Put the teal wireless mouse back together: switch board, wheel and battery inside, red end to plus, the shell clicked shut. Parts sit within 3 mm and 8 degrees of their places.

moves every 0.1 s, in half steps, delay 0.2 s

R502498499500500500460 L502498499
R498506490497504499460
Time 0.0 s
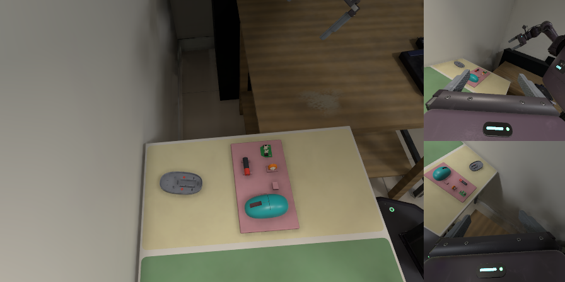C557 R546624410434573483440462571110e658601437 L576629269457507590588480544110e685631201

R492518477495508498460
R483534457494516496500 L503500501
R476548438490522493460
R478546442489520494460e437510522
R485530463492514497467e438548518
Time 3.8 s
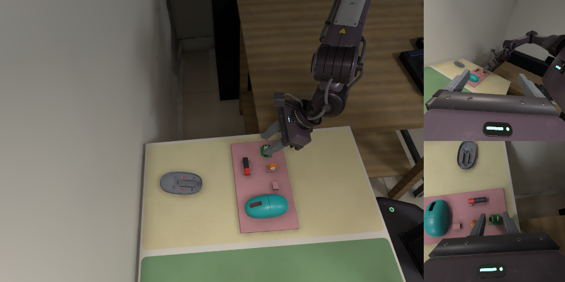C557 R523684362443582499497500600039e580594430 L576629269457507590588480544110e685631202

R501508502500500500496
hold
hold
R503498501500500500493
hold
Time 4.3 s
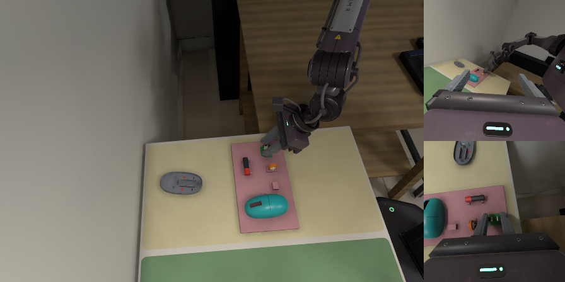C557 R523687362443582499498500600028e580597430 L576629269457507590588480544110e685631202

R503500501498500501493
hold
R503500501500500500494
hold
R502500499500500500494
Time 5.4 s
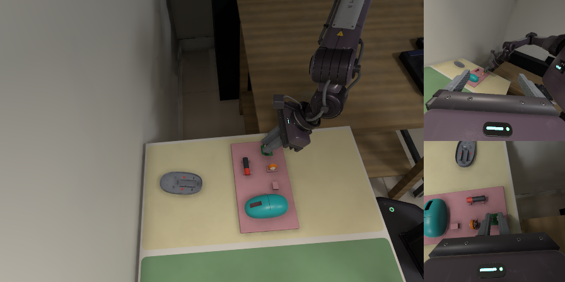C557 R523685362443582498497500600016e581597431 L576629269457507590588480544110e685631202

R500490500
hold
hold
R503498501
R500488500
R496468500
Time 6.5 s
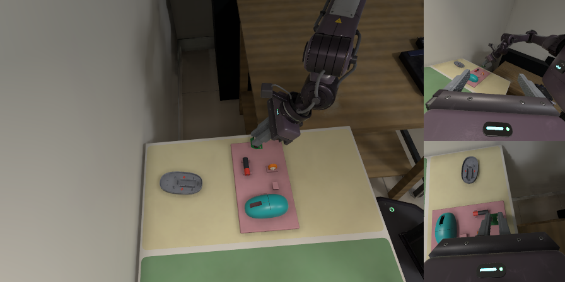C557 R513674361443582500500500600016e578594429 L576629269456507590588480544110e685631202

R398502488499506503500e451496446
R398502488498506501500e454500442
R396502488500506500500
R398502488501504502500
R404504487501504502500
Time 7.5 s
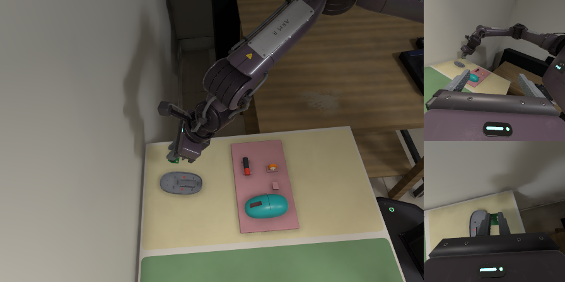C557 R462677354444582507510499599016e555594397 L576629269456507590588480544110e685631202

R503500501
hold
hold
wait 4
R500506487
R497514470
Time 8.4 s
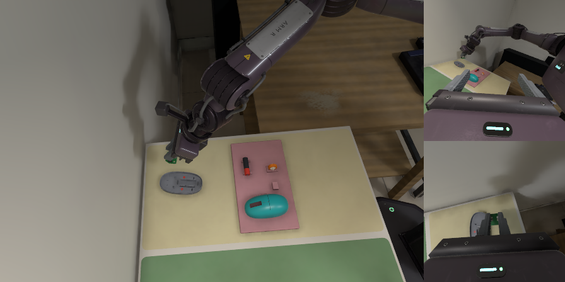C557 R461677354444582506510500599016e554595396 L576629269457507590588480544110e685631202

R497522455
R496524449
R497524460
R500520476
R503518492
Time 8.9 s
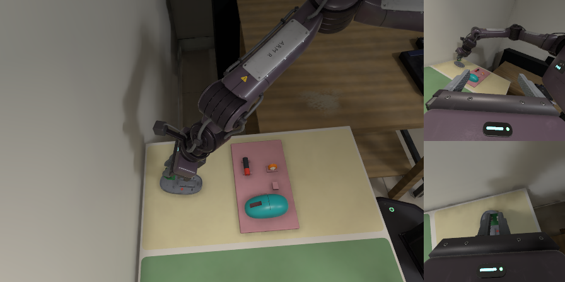C557 R460682343444582506510500599016e552598388 L576629269456507590588480544110e685631202

R502514499
R501512502
R501512502
R503510501
R503508501
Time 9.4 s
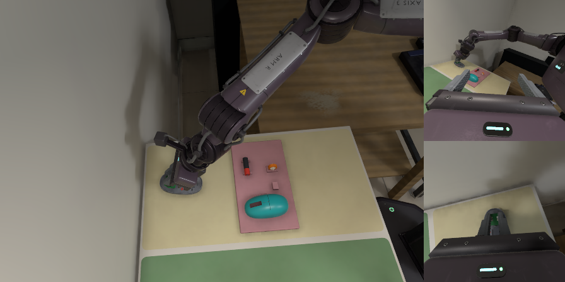C557 R460687341444582506510500599016e551601384 L576629269457507590588480544110e685631202

hold
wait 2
R503502503
R503498503500500500515
R503498503500500500510
hold
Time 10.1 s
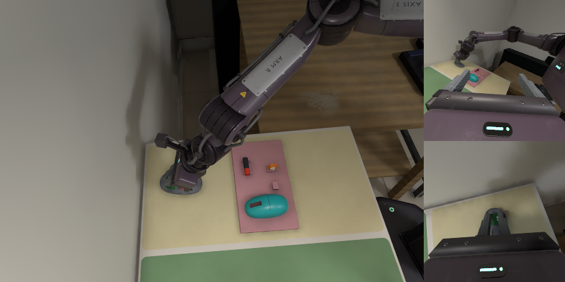C557 R460688341443582506510500599016e551602384 L576629269457507590588480544110e685631202

R501498502
hold
hold
R503496501e498496492
R503478501e498482495
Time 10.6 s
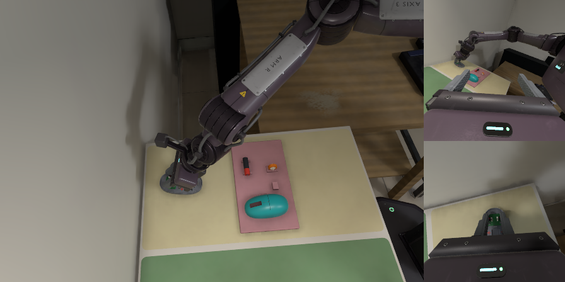C557 R460688341443582506510500599026e551602384 L576629269457507590588480544110e685631202

R507458501500498500508e501476506
R531448506500496500500
R556450507500494500500
R582470511500494500500
R598492512500494500500
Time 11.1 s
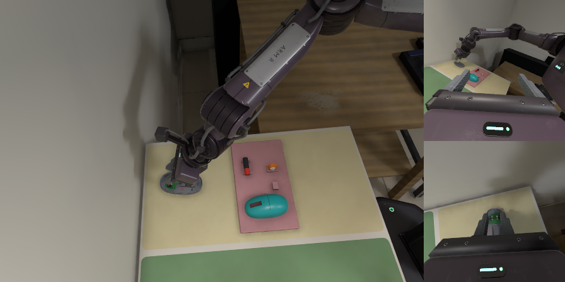C557 R461682341443582506509500600026e552596388 L576629269457507590588480544110e685631202

R604502512499494498500
R604504512499494498500
R606504511500494500500e526494547
R607504513502494499500
R607504513502494499500
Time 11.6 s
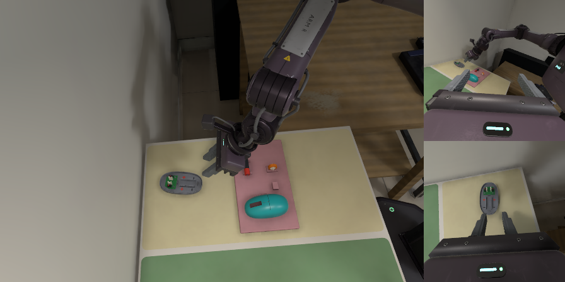C557 R488677344443582501503500600034e559593406 L576629269457507590588480544110e685631202

R605506513500494500500
R600504511499494498500
R591504511501494497500
R567504507502496499500e510502513
R541502503500498500500e505496506 Le497500497
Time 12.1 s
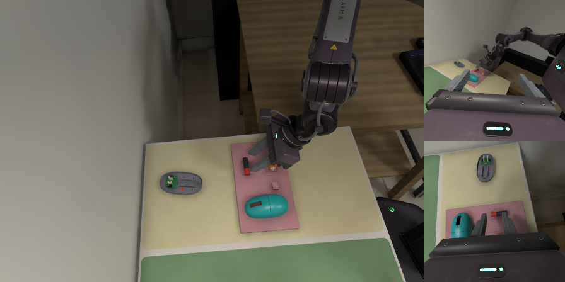C557 R516678347443582498497500600034e567593418 L576629269457507590588480544110e685631202

R521500503
R512500503
hold
hold
hold
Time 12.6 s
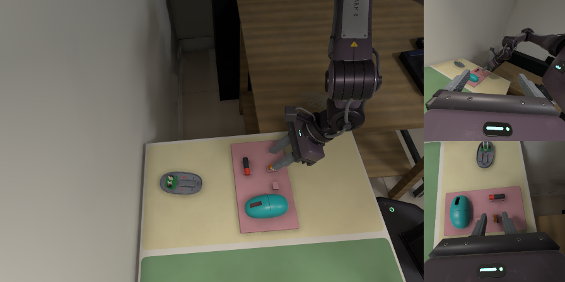C557 R527679348443582497495500600034e569593420 L576629269457507590588480544110e685631202

R498514501500498500493
R496526500
R496526502500498500500
R498520501500498500504
R501518502500500500494
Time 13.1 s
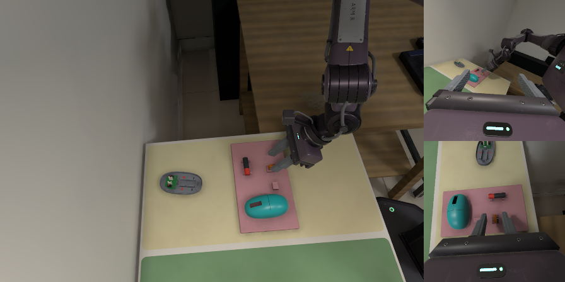C557 R526682348443582497494500600034e569595420 L576629269457507590588480544110e685631202

R503514501
R502508499
R502502499500500500505
hold
R501498502500500500493
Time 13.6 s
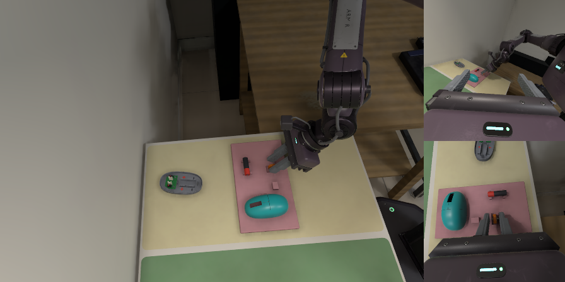C557 R526686348444582497494500600021e569596420 L576629269457507590588480544110e685631202

hold
hold
R503498501498500501504
R503498501498500501494
hold
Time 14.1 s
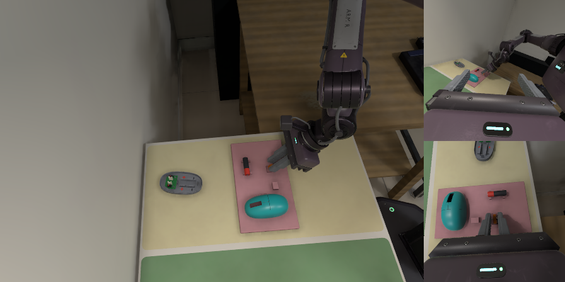C557 R526686348444583497494500600014e568596420 L576629269457507590588480544110e685631202

hold
R502500499500500500497
hold
R503500501500500500497
R503496501
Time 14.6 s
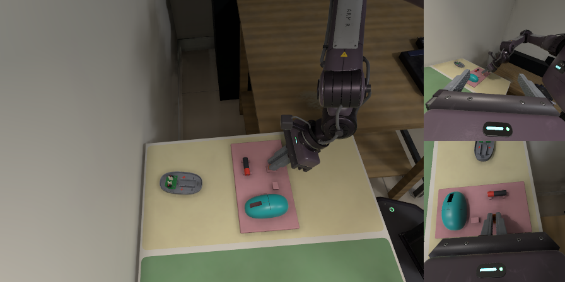C557 R526686348443582496494500600007e569597420 L576629269457507590588480544110e685631202

R503486501
R501474502
R500470500
R501474502
R501484502
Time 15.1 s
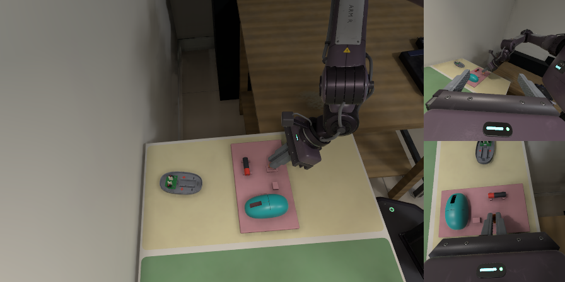C557 R526683348443582496494500600006e569596421 L576629269457507590588480544110e685631202

hold
hold
hold
R500482500
R492464502500502500500
R464464503500504500500
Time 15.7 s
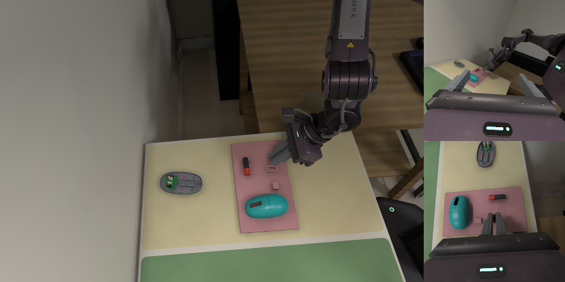C557 R526680348443582496494500600006e570594421 L576629269457507590588480544110e685631202

R434474506500506500500e490482487
R416488508500506500500
R407496508500506500500
R406502510500508500500
R406500510501508502500
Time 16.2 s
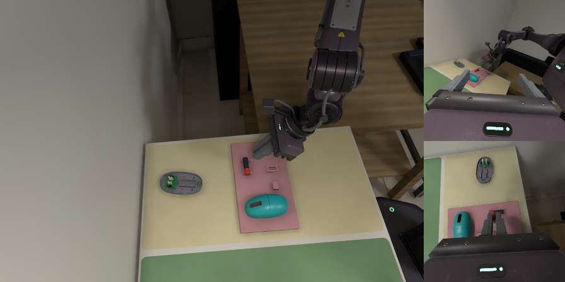C557 R513673349443582499498500600006e568591419 L576629269457507590588480544110e685631202

R407500508501506502500
R407500508500506500500e472498458
R405500508500506500500e472498453
R408500509499506503500e471502452
R414502509499506503500e473508451
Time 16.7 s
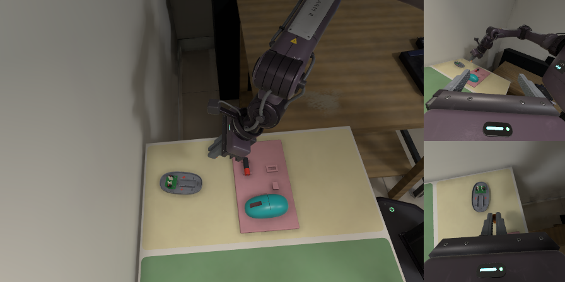C557 R486674352444583503505499600006e562591410 L576629269456507590588480544110e685631202

R423500509500506500500
R443500506500504500500
R466500502
R486498502
hold
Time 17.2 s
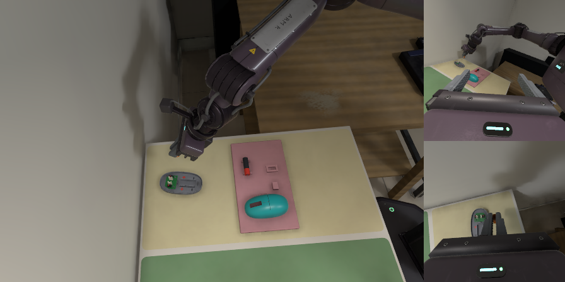C557 R463674354444583506510500600006e555593398 L576629269456507590588480544110e685631202

hold
hold
hold
hold
hold
hold
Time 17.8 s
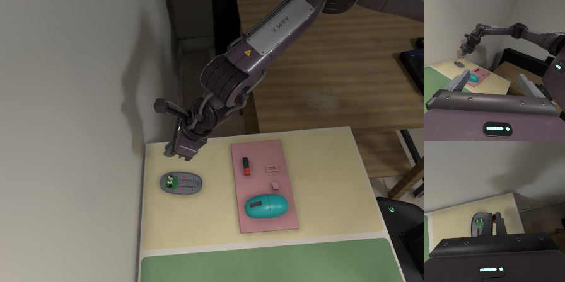C557 R461674354444583506510500600006e554593396 L576629269457507590588480544110e685631202

hold
R499506483
R497514464
R496520449
R496520447501502502500
R499520463
R501522484
R501520497498500501500
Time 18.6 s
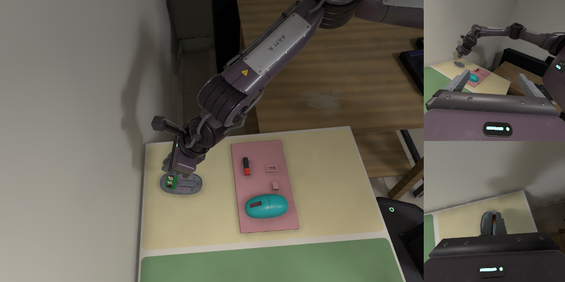C557 R460678344444582506510499599006e552596387 L576629269456507590588480544110e685631202

R503518501
R503514501
R500512500
R501510502
R503510503
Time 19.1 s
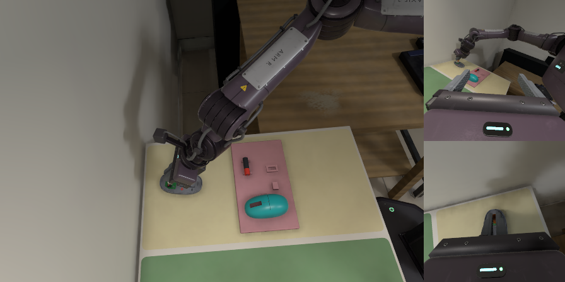C557 R460684341443582506511500599006e551599385 L576629269457507590588480544110e685631202

hold
hold
hold
hold
R501498502500500500509
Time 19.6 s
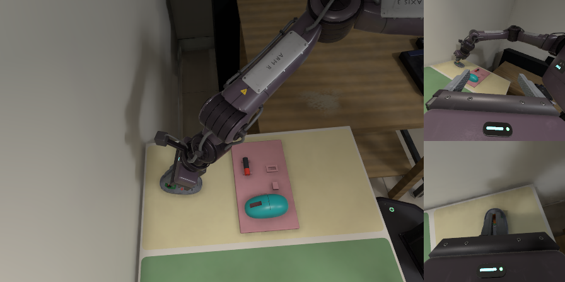C557 R460686341443582506511500599006e551600384 L576629269457507590588480544110e685631202

hold
hold
hold
hold
hold
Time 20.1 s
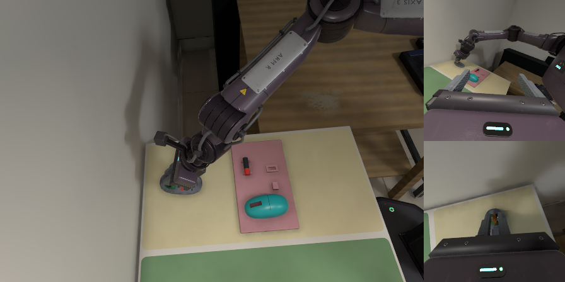C557 R460686341443582506511500599015e551600384 L576629269457507590588480544110e685631202

R503496501
R503488501502494499500
R503476501502486499500
R506466499501476497500
R511462499503470497518
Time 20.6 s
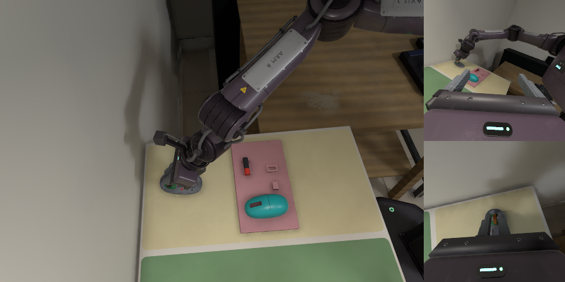C557 R460684341443582505507499600015e551600385 L576629269457507590588480544110e685631202

R519468502505466496500
R528478503505464496500
R533488505504464494500
R537496505504464494500
R540498506503464497500e516484535
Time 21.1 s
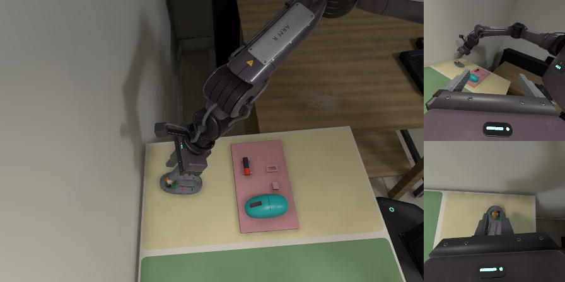C557 R464677341447584491477496597032e554593394 L576629269457507590588480544110e685631202

R543500507503464497500
R542500505503466497500
R542502505504466494500
R543502507504464494500
R543502507505464496500
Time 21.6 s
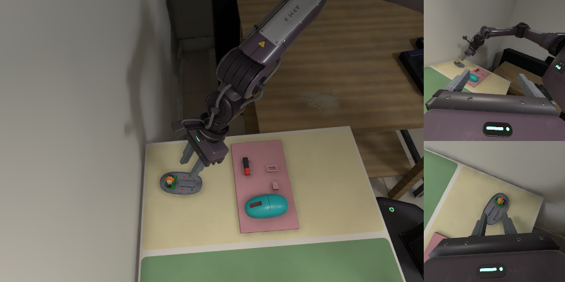C557 R475677342456587478446494584033e558590404 L576629269457507590588480544110e685631202

R543500507505464496500
R544502509505464496500
R544502509505466496500
R543500507504466494500
R543502507504464494500
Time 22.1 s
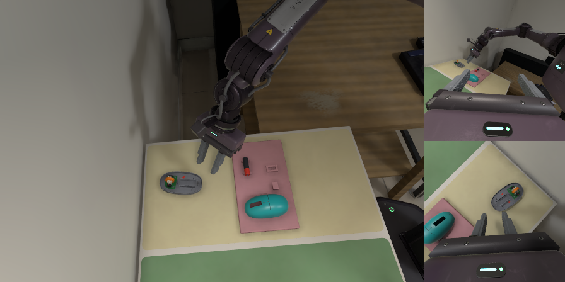C557 R487678344469590469420493560033e562588410 L576629269457507590588480544110e685631202

R544502509503464497500
R544500510503464497500e507504510
R544500510505464496500
R544502509505466496500
R544502509504466494500
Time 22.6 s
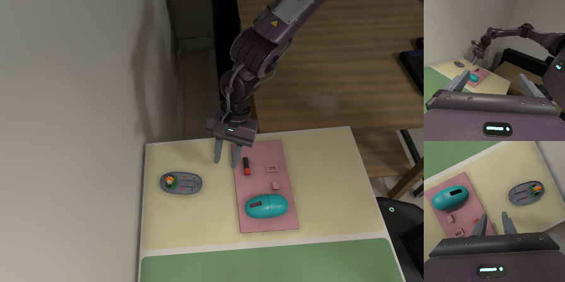C557 R498678346485592464404495529033e565587414 L576629269457507590588480544110e685631202

R542500509504466494500e499500498
R536500508505470496500e497508499
R527500505503480497500
R515500504502488499500
R510500502502494499500
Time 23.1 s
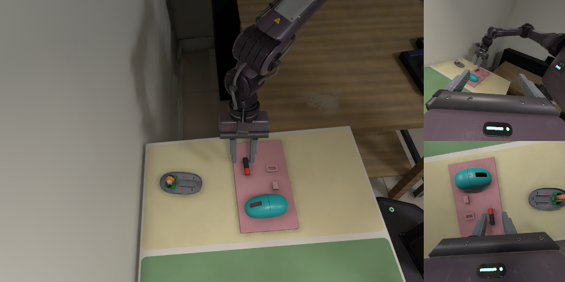C557 R509679349500594465400499499033e566587416 L576629269457507590588480544110e685631202

R507498501502496499500
hold
hold
R503500501
hold
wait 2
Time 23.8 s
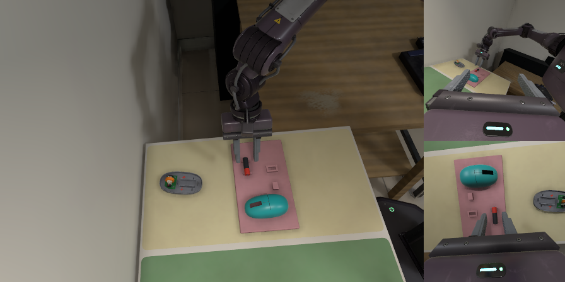C557 R511679349502594466400500494033e566587415 L576629269457507590588480544110e685630202

R501514497498498501492
R503530497
R503534497
R501526497
R502520499
R503516501
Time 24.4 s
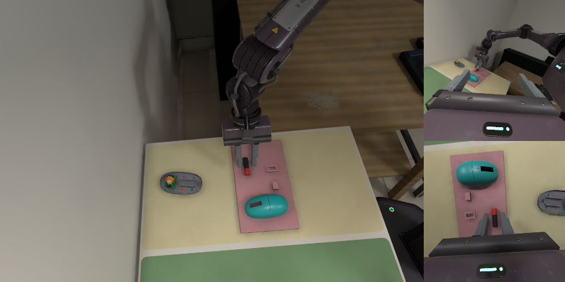C557 R511685348502594466400500493025e565589414 L576629269457507590588480544110e685631202

R503510501
hold
hold
R502498499500500500474
hold
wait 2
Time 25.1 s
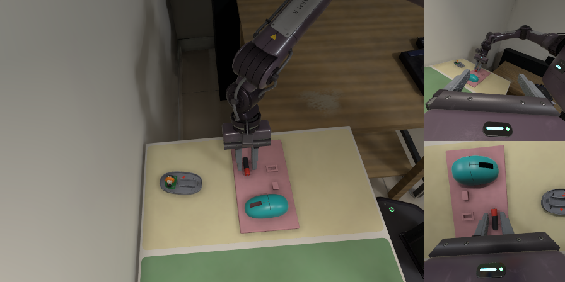C557 R511689348502594466400500493025e564591414 L576629269457507590588480544110e685631202

hold
hold
R501496502
R501484502
R503472501
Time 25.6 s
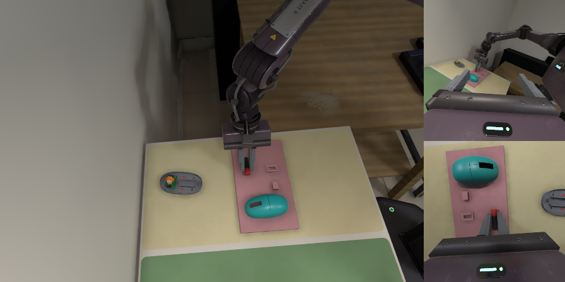C557 R511688348502594466400500493013e564591414 L576629269457507590588480544110e685631202

R504470500
R503474501
R500484500
hold
hold
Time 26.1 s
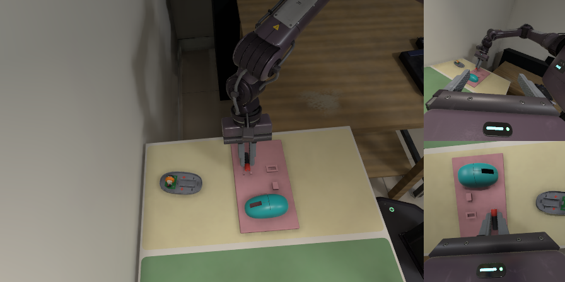C557 R511682348502594466400499493013e565588415 L576629269457507590588480544110e685631202

hold
R503490501500508500500
R500482500500516500500
R496476500500522500500
R491474500500530500500
R485476500500534500500
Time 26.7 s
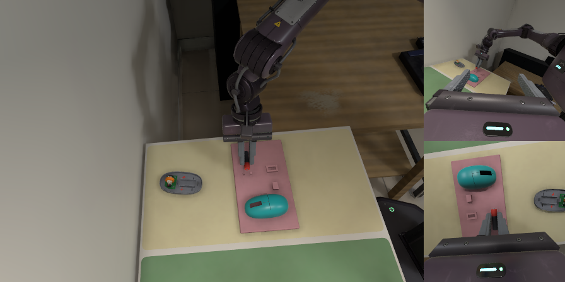C557 R510680348500594466400500499013e566588416 L576629269457507590588480544110e685631202

R479482498500536500500
R477490497500536500500
R474496496500536500500
R471498498500536500500
R469500499500536500500e489498485
